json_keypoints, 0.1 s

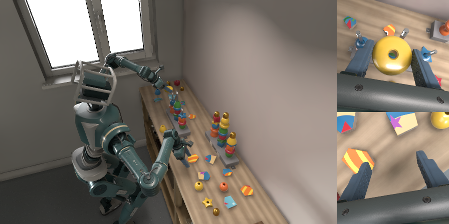R 353 -428 100, 33 -33 -89, -71 -70 0, 70. L 512 -13 307, 67 -18 -72, -26 -96 0, 57. Base. Camera -222 -1103 1166, 43 65 -63, 82 -57 -3
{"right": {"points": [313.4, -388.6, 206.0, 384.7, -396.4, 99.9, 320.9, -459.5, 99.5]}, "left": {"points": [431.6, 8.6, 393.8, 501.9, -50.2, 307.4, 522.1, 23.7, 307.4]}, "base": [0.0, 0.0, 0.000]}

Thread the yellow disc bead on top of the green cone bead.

{"right": {"points": [307.2, -444.5, 200.8, 375.4, -454.4, 92.9, 307.9, -513.5, 92.9]}, "left": {"points": [428.1, -5.0, 401.5, 498.6, -60.7, 315.3, 517.7, 3.3, 315.4]}}
